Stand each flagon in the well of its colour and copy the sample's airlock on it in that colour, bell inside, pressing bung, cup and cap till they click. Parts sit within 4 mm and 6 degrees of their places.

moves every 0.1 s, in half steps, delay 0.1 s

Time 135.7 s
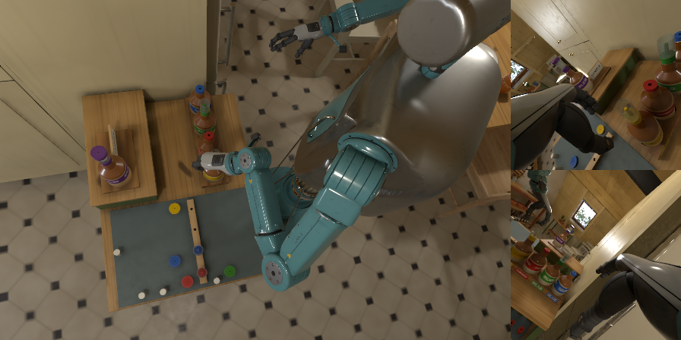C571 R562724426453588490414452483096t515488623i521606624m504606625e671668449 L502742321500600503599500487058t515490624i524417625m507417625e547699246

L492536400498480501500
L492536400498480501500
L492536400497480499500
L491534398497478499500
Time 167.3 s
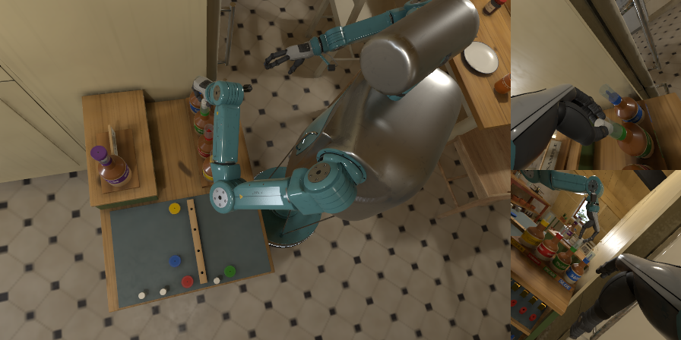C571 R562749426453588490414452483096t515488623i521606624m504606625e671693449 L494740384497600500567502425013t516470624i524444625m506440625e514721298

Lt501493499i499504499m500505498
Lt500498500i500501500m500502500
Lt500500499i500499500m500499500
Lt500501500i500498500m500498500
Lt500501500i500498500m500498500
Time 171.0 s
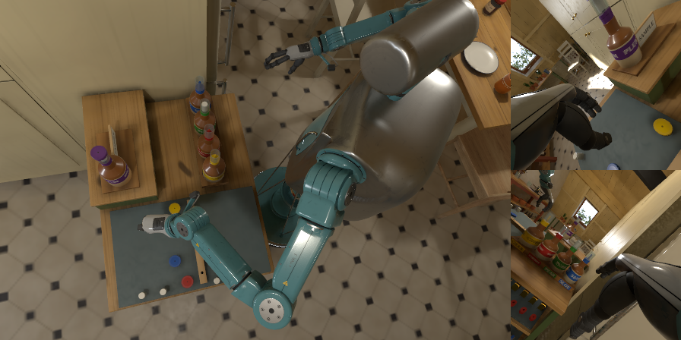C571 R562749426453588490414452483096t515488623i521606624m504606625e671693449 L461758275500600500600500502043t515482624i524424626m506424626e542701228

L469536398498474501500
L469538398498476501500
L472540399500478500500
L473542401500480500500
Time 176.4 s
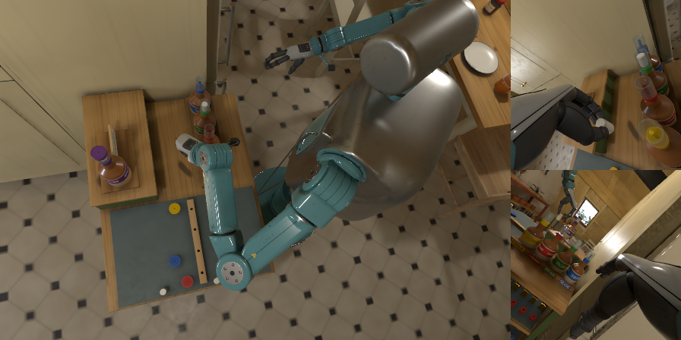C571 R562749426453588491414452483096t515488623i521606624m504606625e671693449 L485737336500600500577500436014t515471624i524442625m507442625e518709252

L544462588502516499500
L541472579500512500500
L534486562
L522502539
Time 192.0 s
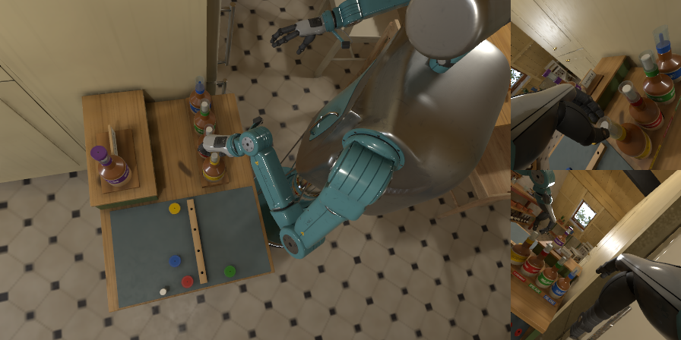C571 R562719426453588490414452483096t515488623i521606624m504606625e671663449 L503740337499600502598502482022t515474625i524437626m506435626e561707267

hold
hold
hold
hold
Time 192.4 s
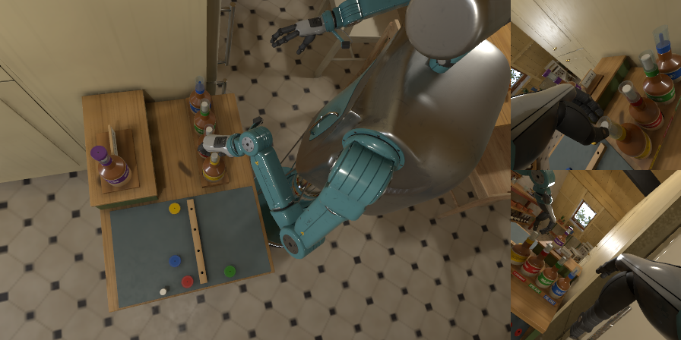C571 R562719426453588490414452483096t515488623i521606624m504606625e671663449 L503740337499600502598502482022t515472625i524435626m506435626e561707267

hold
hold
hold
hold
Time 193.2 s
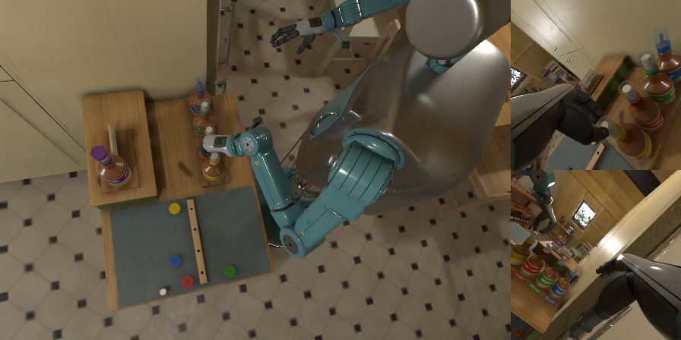C571 R562719426453588490414452483096t515488623i521606624m504606625e671663449 L503740337499600502598502482022t515472625i524435626m506435626e561707267

L500484500t500503500i500497500m500497500
L499470498t500508500i500492500m500491500
L495468487t500510500i500490500m500490500
L489474468
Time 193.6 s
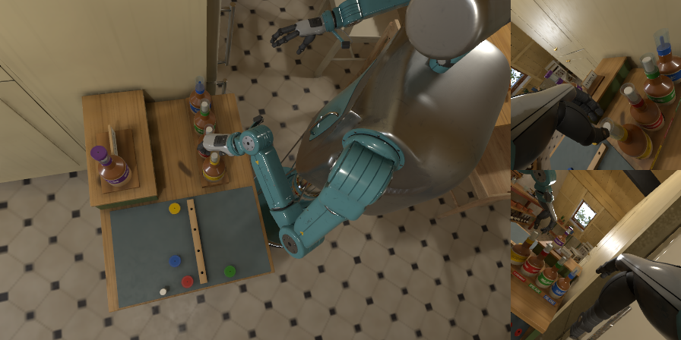C571 R562719426453588490414452483096t515488623i521606624m504606625e671663449 L503736337498600502598502482032t515477625i524429626m506429626e560707267

L480488439498496501500
L470504415498490501500
L464518400500486500500
L462526397500484500500
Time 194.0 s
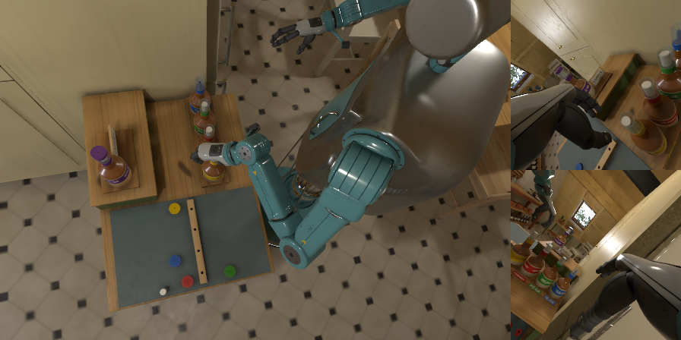C571 R562719426453588490414452483096t515488623i521606624m504606625e671663449 L499735325498600501599502485043t515482625i524424626m506424626e560704259

L462530397499484498500e514464438
L462532397499482498500e512466445
L462536397500480500500e515472457
L463538398498478501500e517478467
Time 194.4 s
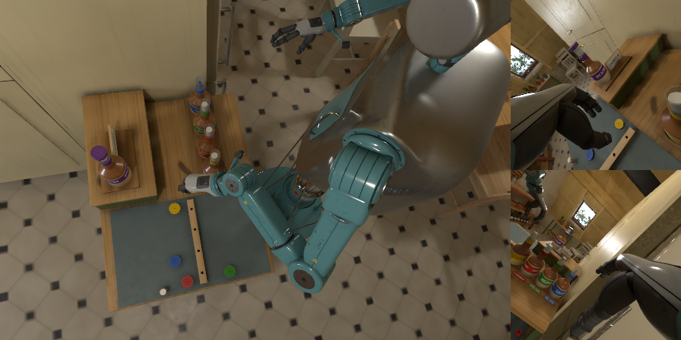C571 R562719426453588490414452483096t515488623i521606624m504606625e671662449 L491741304499600501600501497043t515482625i524424626m506424626e563697246

L464538400498476501500e513482478
L466540400498476501500
L466542400498478501500
L464544400500478500500
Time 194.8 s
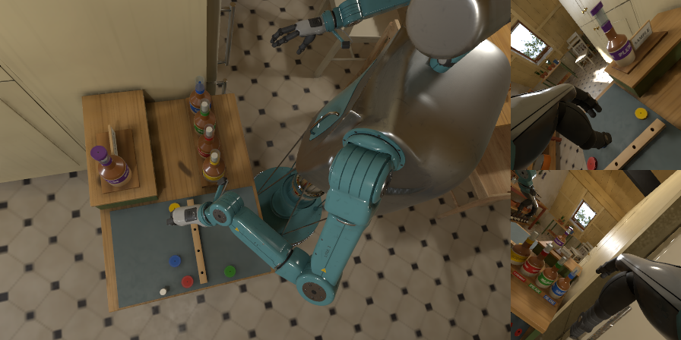C571 R562719426453588490414452483096t515488623i521606624m504606625e671663449 L482750280499600500599501515043t515482625i524424626m506424626e566693240

L465544402500478500500
L465546404500478500500
L465548404498480501500
L465550404498480501500e470498499
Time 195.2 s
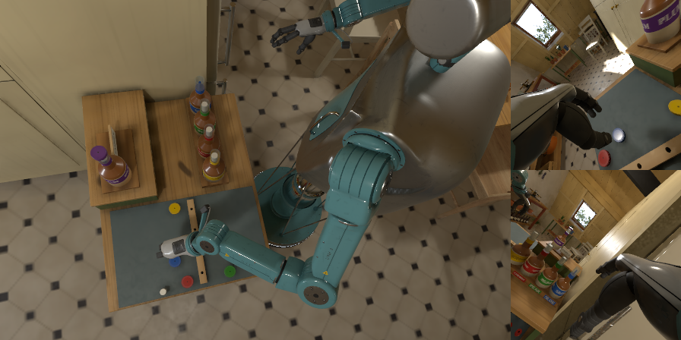C571 R562719426453588490414452483096t515488623i521606624m504606625e671663449 L474760259500600501595500531043t515482625i524424626m506424626e563693240

L466552406498482501500e462498502
L467556408498484501500
L471560417498488501500
L476560430500490500500
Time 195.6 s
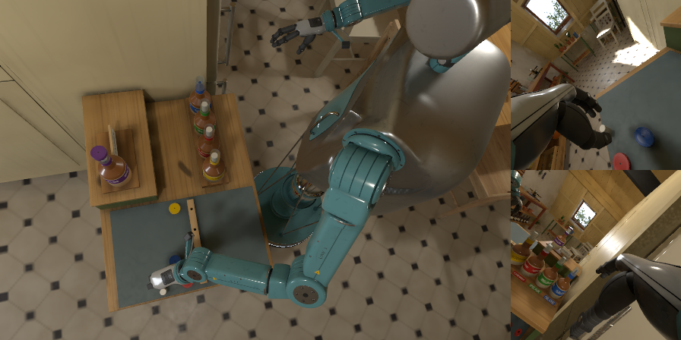C571 R562719426453588490414452483096t515488623i521606624m504606625e671663449 L468770242500600500591500541043t515482625i524424626m506424626e556692241

L483550453
L490538476
L496522491
hold
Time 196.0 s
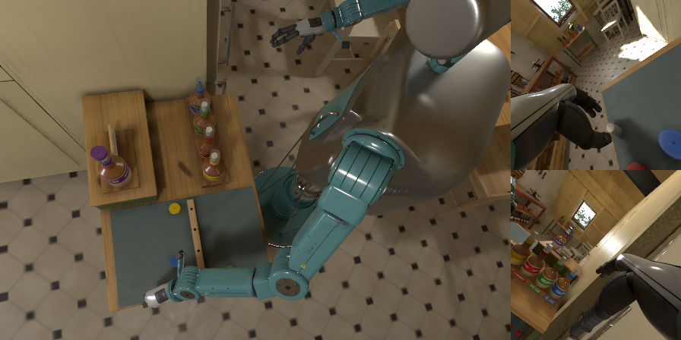C571 R562719426453588490414452483096t515488623i521606624m504606625e671663449 L464781231500600500589500545043t515482625i524424626m506424626e546693246

hold
hold
hold
L501522502t500493500i500507500m500506500
L499542503
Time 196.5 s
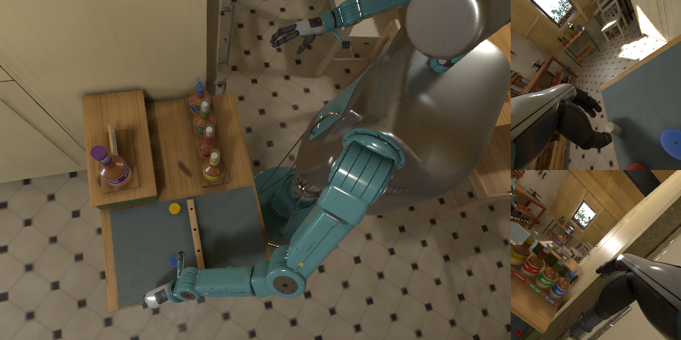C571 R562719426453588490414452483096t515488623i521606624m504606625e671663449 L464781230500600500589500545043t515482625i524424626m506424626e546693246

L499544503499500498500t500494500i500508500m500506500
L499532503t500495500i500508500m500506500
L501518502t500495500i500508500m500506500
Lt500495499i500508499m500506499
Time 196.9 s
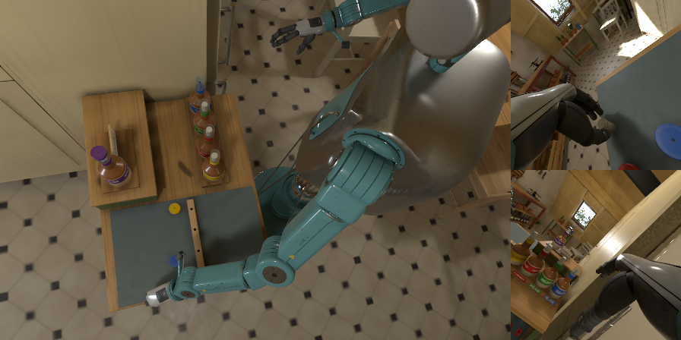C571 R562719426453588490414452483096t515488623i521606624m504606625e671663449 L464790231501600500589500545025t515474625i524435626m506433626e539695253

Lt500495499i500508499m500506499
Lt500496500i500507500m500505500
Lt500501500i499501499m500504500
Lt500499500i499503499m501500500
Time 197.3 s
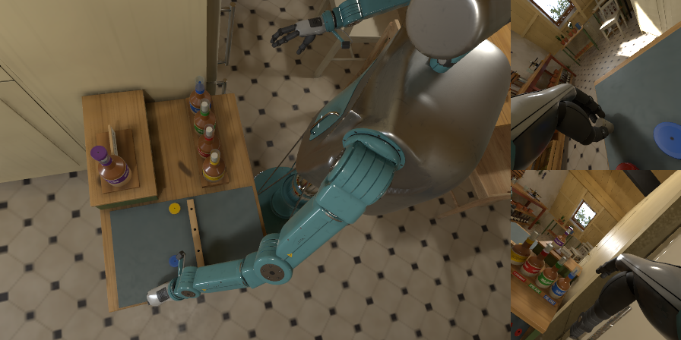C571 R562719426453588490414452483096t515488623i521606624m504606625e671663449 L464790231501600500589500545015t515471624i525442626m506439625e539695253

Lt501494498i499504498m500501499
Lt501489498i499506499m500502499
Lt501488497i499506498m499504498
L499494503
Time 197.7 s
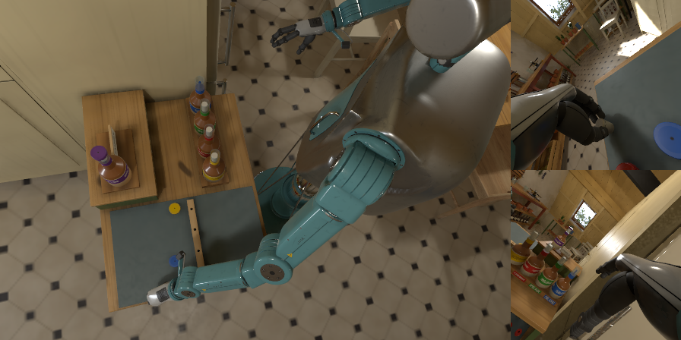C571 R562719426453588490414452483096t515488623i521606624m504606625e671663449 L464790231501600500589500545014t515470624i524442626m506440625e539695253

L500478506t501489497i498507498m500505498
L503464523
L507452549500502500500
L510446573500506500500
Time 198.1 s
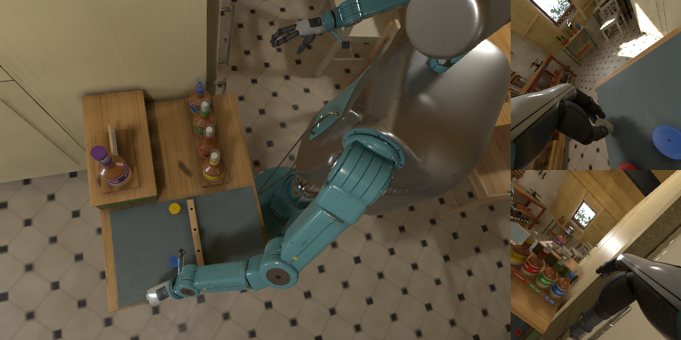C571 R562719426453588490414452483096t515488623i521606624m504606625e671663449 L464785234501600500589500545013t515470624i524443626m506440625e547696249

L513446590500510500500
L514450598500514500500
L513452601500516500500
L514456602502516499500e518504501
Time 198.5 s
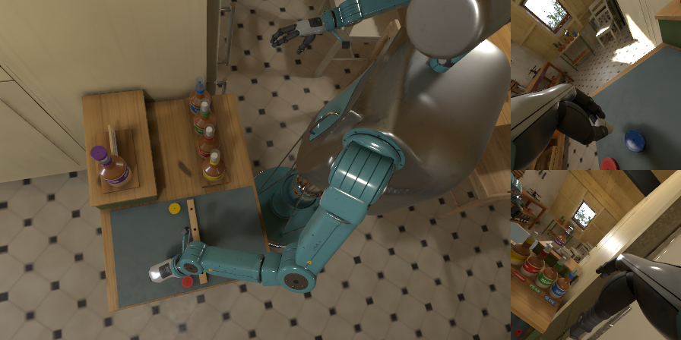C571 R562719426453588490414452483096t515488623i521606624m504606625e671663449 L466775251500600499592500539013t515470624i524443626m506440625e555697248

L514458602502518499500
L514460602500520500500
L514460604500520500500
L514460604502522499500
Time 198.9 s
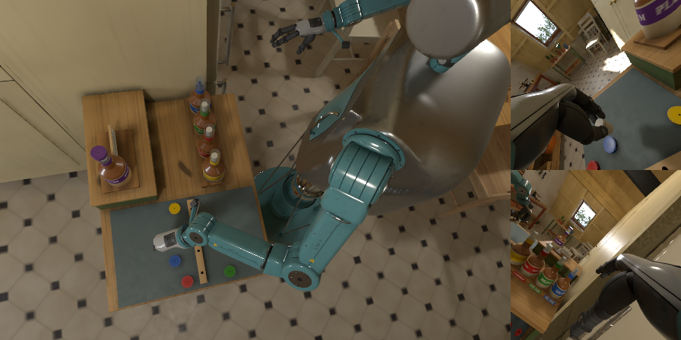C571 R562719426453588490414452483096t515488623i521606624m504606625e671663449 L470764275500600499597500525013t515470624i524443626m506440625e558699251

L514462604502522499500
L514462602502522499500
L514462602500524500500e477510524
L512464605500524500500e473510528
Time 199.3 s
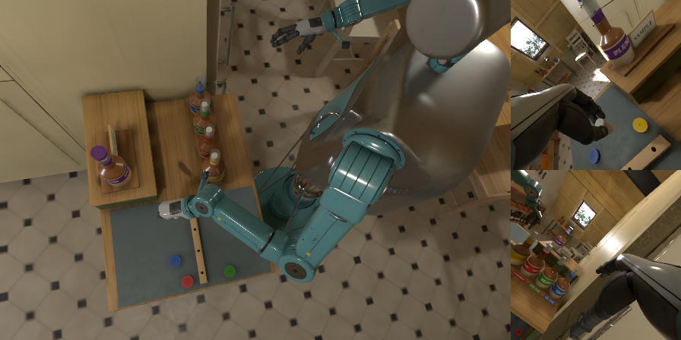C571 R562719426453588490414452483096t515488623i521606624m504606625e671663449 L473756297500600500600500509013t515470624i524443626m506440625e556702255

L512464605502524499500
L515464606501524497500
L514464604499524498500
L514466604500524500500
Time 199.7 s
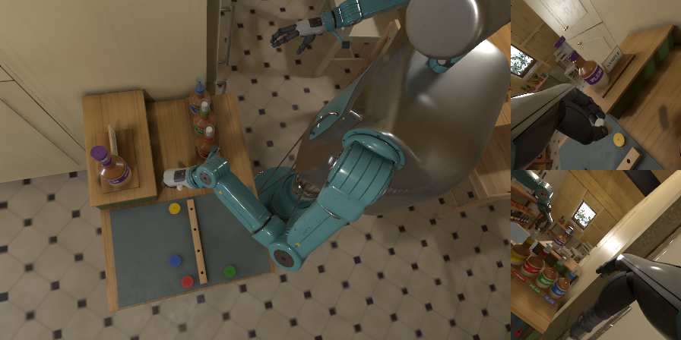C571 R562719426453588490414452483096t515488623i521606624m504606625e671663449 L477749319500600499600500492013t515470624i524443626m506440625e550704264

L514468604502524499500
L515468606502522499500
L513466607500522500500
L513468607500522500500
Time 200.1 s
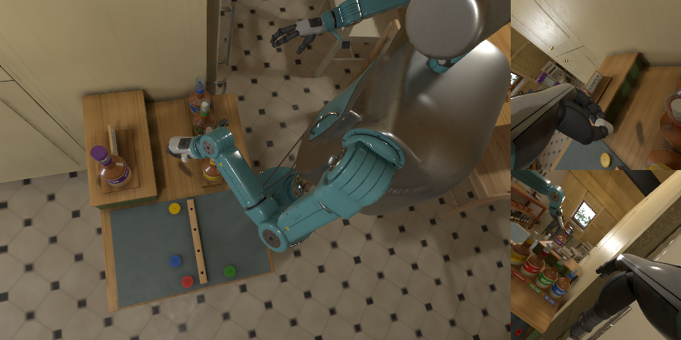C571 R562719426453588491414452483096t515488623i521606624m504606625e671663449 L480742341500600499597500475013t515470624i524443626m506440625e544706278

L515468606502522499500
L515470606502522499500
L515470606502520499500e458482567
L515472606500518500500e449472562
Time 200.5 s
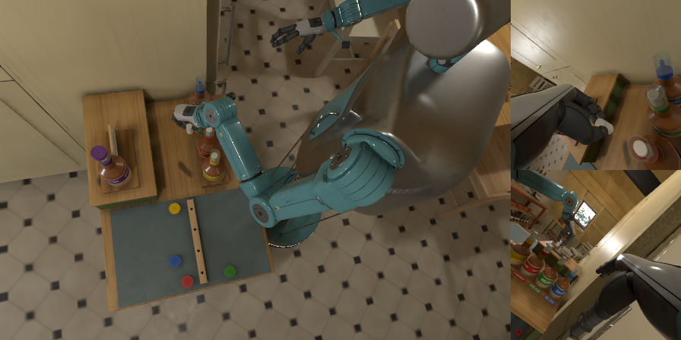C571 R562719426453588491414452483096t515488623i521606624m504606625e671663449 L482736361500600499592500462013t515470624i524443626m506440625e540705290

L515472606500516500500e443462562
L516476608502516499500e445456566
L513478607502514499500e463460573
L514484602502512499500e486466581
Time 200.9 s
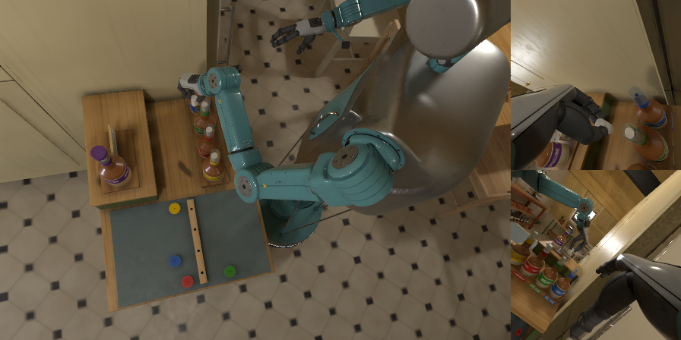C571 R562719426453588490414452483096t515488623i521606624m504606625e671663449 L486730386500600499586499450013t515470624i524443626m506440625e527696308

L515492595502508499500
L511502575
L506514547
L503516523
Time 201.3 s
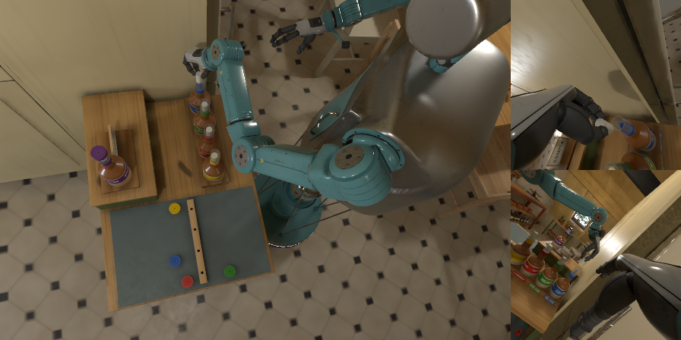C571 R562719426453588490414452483096t515488623i521606624m504606625e671663449 L489729403501600499584499446013t515470624i524443626m506440625e528691320

L500508506501502502500
hold
hold
hold
